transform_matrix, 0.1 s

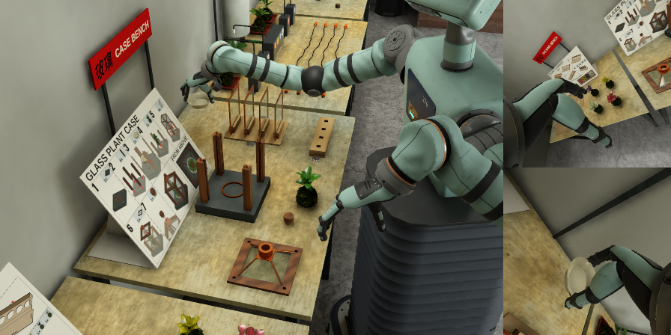R 625 -465 135, -8 -24 -97, 95 -33 1, 76, tips 13 -3 104, 18 86 105, 3 86 105. L 353 405 370, 0 0 -100, -100 0 0, 81, tips 13 10 103, 18 -89 104, 3 -89 105. Base. Camera 560 1046 1007, -5 -79 -61, -100 8 -2
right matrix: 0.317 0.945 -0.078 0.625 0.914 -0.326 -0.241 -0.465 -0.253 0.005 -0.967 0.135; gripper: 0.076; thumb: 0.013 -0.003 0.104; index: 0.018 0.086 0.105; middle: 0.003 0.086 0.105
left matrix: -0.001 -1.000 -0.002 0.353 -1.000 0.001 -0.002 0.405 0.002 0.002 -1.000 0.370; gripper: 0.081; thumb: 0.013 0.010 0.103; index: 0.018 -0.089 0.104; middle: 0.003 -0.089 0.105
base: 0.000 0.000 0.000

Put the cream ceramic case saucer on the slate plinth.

right matrix: 0.317 0.945 -0.083 0.619 0.914 -0.327 -0.239 -0.438 -0.253 -0.001 -0.967 0.180; gripper: 0.061; thumb: 0.013 0.010 0.106; index: 0.017 0.079 0.107; middle: 0.003 0.081 0.106
left matrix: -0.001 -1.000 -0.001 0.353 -1.000 0.001 -0.002 0.405 0.002 0.001 -1.000 0.370
